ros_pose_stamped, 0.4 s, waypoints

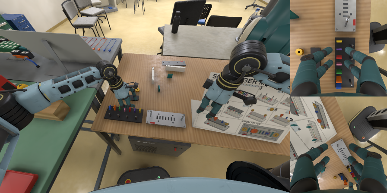R 328 -284 210, 0 0 -100, -72 69 0, 48, tips 19 -32 131, 19 32 131, -19 32 131, -19 -32 131. L 470 19 101, -9 -33 -94, -97 26 0, 28, tips 19 22 131, 19 -22 131, -19 -22 131, -19 22 131. Base. Camera 127 -11 589, 60 -8 -79, -13 -99 0
right_pose: {position: {x: 0.3284, y: -0.2843, z: 0.2101}, orientation: {x: 0.392, y: -0.920, z: -0.002, w: 0.001}}
right_gripper: {position: 0.0478}
right_thumb: {thumb_x: 0.0186, thumb_y: -0.0322, thumb_z: 0.1313}
right_index: {index_x: 0.0186, index_y: 0.0318, index_z: 0.1309}
right_middle: {middle_x: -0.0186, middle_y: 0.0318, middle_z: 0.1309}
right_ring: {ring_x: -0.0186, ring_y: -0.0318, ring_z: 0.1309}
left_pose: {position: {x: 0.4695, y: 0.0190, z: 0.1009}, orientation: {x: 0.601, y: -0.780, z: 0.107, w: 0.140}}
left_gripper: {position: 0.0283}
left_thumb: {thumb_x: 0.0186, thumb_y: 0.0223, thumb_z: 0.1313}
left_index: {index_x: 0.0186, index_y: -0.0222, index_z: 0.1310}
left_middle: {middle_x: -0.0186, middle_y: -0.0223, middle_z: 0.1310}
left_ring: {ring_x: -0.0186, ring_y: 0.0223, ring_z: 0.1310}
base: {forward: 0.0000, left: 0.0000, turn_left: 0.000}

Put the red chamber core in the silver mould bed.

right_pose: {position: {x: 0.3284, y: -0.2842, z: 0.2101}, orientation: {x: 0.392, y: -0.920, z: -0.002, w: 0.001}}
right_gripper: {position: 0.0482}
right_thumb: {thumb_x: 0.0186, thumb_y: -0.0317, thumb_z: 0.1308}
right_index: {index_x: 0.0186, index_y: 0.0322, index_z: 0.1310}
right_middle: {middle_x: -0.0186, middle_y: 0.0322, middle_z: 0.1310}
right_ring: {ring_x: -0.0186, ring_y: -0.0322, ring_z: 0.1310}
left_pose: {position: {x: 0.4666, y: 0.0164, z: 0.0655}, orientation: {x: 0.600, y: -0.780, z: 0.107, w: 0.139}}
left_thumb: {thumb_x: 0.0186, thumb_y: 0.0225, thumb_z: 0.1313}
left_index: {index_x: 0.0186, index_y: -0.0220, index_z: 0.1307}
left_middle: {middle_x: -0.0186, middle_y: -0.0220, middle_z: 0.1307}
left_ring: {ring_x: -0.0186, ring_y: 0.0221, ring_z: 0.1306}
